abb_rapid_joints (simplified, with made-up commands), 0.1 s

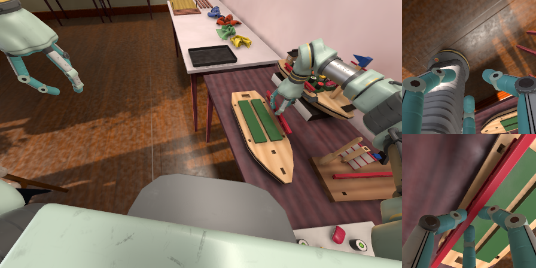R joints 84 33 -83 64 -132 111 70, 622 -270 118, 0 0 -100, -26 97 0, 21, tips 0 -12 147, 18 12 147, -19 11 148. L joints 125 70 -92 109 -130 151 -2, 370 395 358, 0 -1 -100, 96 29 -1, 46, tips 0 31 146, 26 -15 147, -27 -15 147. Torso joints 360. Base. Camera 99 12 585, 58 8 -81, 14 -99 0
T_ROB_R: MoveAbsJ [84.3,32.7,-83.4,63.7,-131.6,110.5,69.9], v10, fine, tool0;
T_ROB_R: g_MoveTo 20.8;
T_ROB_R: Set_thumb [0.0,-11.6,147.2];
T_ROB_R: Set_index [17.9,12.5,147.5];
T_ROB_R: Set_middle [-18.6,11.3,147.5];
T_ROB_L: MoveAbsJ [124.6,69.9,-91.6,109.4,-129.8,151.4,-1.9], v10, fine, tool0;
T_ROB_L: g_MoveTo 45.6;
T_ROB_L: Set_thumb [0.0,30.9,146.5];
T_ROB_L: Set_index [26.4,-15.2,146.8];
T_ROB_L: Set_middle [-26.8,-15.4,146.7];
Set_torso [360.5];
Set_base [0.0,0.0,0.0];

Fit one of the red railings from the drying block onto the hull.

T_ROB_R: MoveAbsJ [83.7,32.0,-83.3,62.9,-131.6,109.5,69.5], v60, fine, tool0;
T_ROB_R: g_MoveTo 6.3;
T_ROB_R: Set_thumb [0.0,0.0,141.6];
T_ROB_R: Set_index [15.4,3.3,144.9];
T_ROB_R: Set_middle [-15.0,1.5,144.3];
T_ROB_L: Set_thumb [0.0,31.2,147.2];
T_ROB_L: Set_index [27.3,-15.5,146.8];
T_ROB_L: Set_middle [-26.4,-15.8,146.8];
